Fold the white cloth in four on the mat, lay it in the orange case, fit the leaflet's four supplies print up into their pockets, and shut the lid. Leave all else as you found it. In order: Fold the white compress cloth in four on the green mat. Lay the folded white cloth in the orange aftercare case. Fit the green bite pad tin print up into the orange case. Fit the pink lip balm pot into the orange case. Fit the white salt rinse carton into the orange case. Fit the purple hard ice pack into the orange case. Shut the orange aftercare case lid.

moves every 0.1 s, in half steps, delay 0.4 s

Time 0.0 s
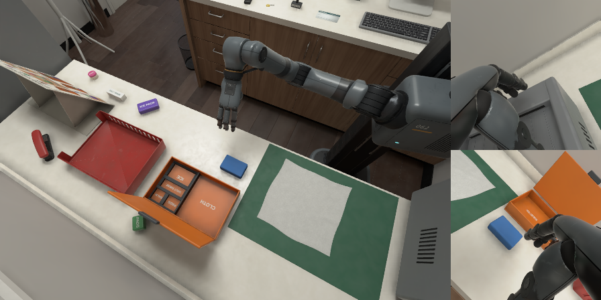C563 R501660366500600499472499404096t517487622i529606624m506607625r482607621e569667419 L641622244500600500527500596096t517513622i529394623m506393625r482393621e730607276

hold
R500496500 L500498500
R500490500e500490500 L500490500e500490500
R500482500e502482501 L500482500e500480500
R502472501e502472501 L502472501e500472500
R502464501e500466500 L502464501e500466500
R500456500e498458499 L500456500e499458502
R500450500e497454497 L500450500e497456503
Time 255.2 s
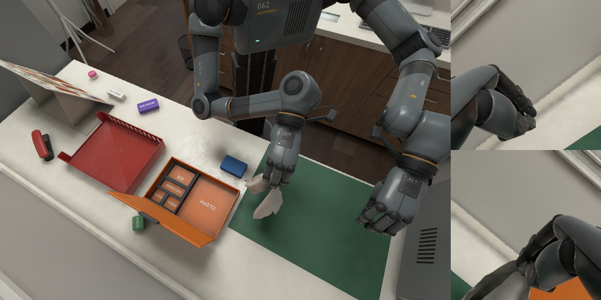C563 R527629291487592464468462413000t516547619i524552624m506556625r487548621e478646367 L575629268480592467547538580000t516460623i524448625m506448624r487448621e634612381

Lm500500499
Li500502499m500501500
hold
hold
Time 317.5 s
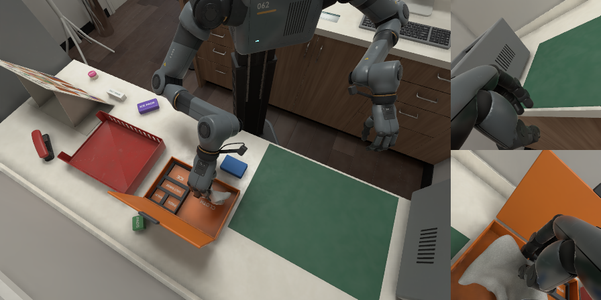C563 R476668298498600496452495413000t515542621i525559625m506559626r487552621e440646394 L617667337502598482488518598027t517475623i525432624m506431625r485431621e652632451

R486540471496500501500
R485538473
R486536475501500498500
R488534478505500497500
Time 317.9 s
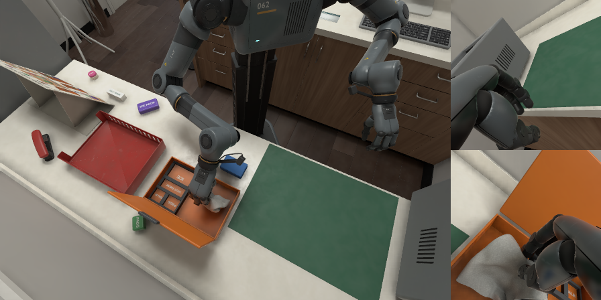C563 R474678294495600492452491413000t515542621i525559625m506559626r487552621e440646395 L617667338502598482488518598027t517475623i525432624m506431625r485431621e652632451

R489530480505500497500
R492526483505500497500t506529485
R493516488t505522490i499482493m500490495r500501500
R495506490t503506498i499493497m500496497r500505500
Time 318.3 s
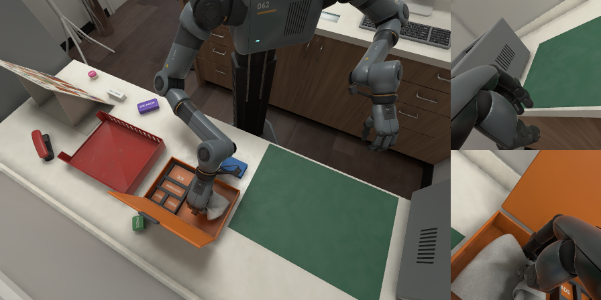C563 R470688287496600492452491413000t515542621i525559625m506559626r487552621e442647393 L617667338502598482488518598027t517475623i525432624m506431625r485431621e652632451

R494502492t502489502i500505499m500505499r499508499
R495502490t502492502i500501499m500500499r499507500
R495502490t501486502i501507500m500506500r499509500
R497502491t501483501i501509500m500508500r499510500
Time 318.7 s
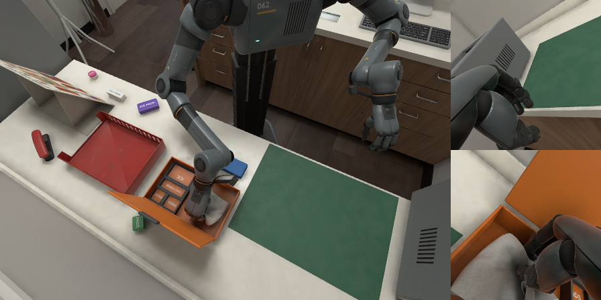C563 R469692284497600495452494413001t515542621i525559625m506559626r487552621e443647390 L617667338502598482488518598027t517475623i525432624m506431625r485431621e652632451

R497500495t501483500i501508500m500509500r499509500
R497498497t501486500m500510500
R498480499t500492500m500508501
R499458504e487488496
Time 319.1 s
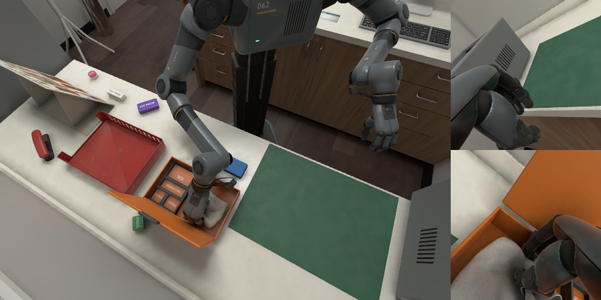C563 R468692282497600495452494413013t517532623i525563624m506561624r486562621e444647389 L617667338502598482488518598027t517475623i525432624m506431625r485431621e652632451

R501440517502500499500t499503501m500505501e479484502
R506434537t499507500m500499500
R508432559505500497500t499508500m500497500
R509436569507500498500
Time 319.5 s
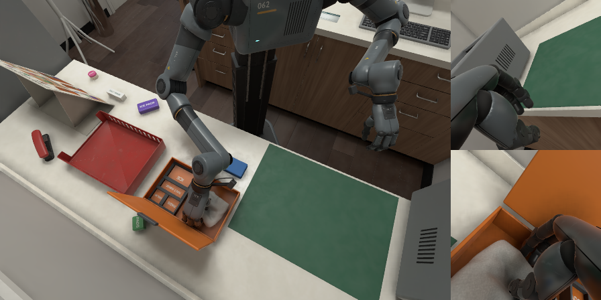C563 R468691282497600495452494413035t518517623i526569624m506569624r485569621e444647389 L617667338502598482488518598027t517475623i525432624m506431625r485431621e652632451

R507446562507500498500
R504460549
R502478528
R502494509502500499500
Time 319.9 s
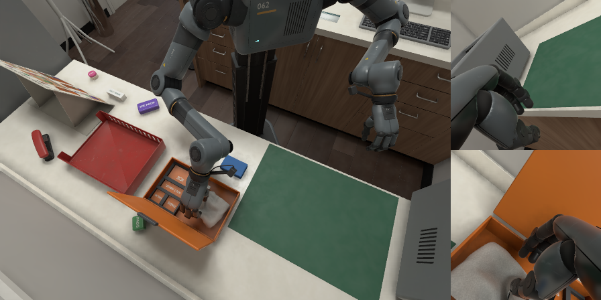C563 R469677289498600496452496413032t517522624i526569624m506571625r485569621e439644392 L617667338502598482488518598027t517475623i525432624m506431625r485431621e652632451

hold
R500500500
R499502498t500497500i500503500m500503500r500504500
R499514483502510501500t500491500i501509500m500509500r499509500
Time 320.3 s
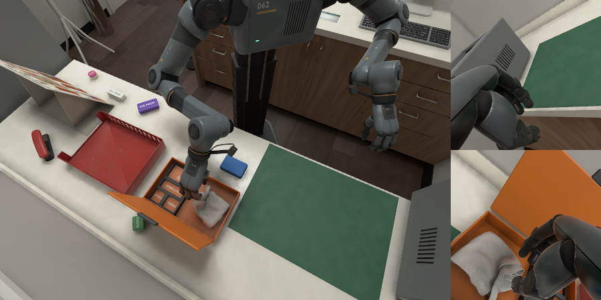C563 R470669299500600499452498412028t517524624i526569624m506569625r485569621e436644397 L617667338502598482488518598027t517475623i525432624m506431625r485431621e652632451

R498526464502522499500t500489500i501511500m500511500r499511500
R498538449503528497500
R498548443505530497500
R498554451502524499500e533504458
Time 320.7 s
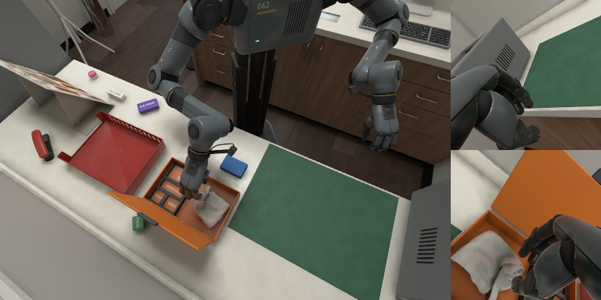C563 R470669299500600500452500413029t517524624i526570624m506570625r485570621e436644397 L617667338502598482488518598027t517475623i525432624m506431625r485431621e652632451

R496554463501516498500
R494554477501510498500
R498552487
R498542493
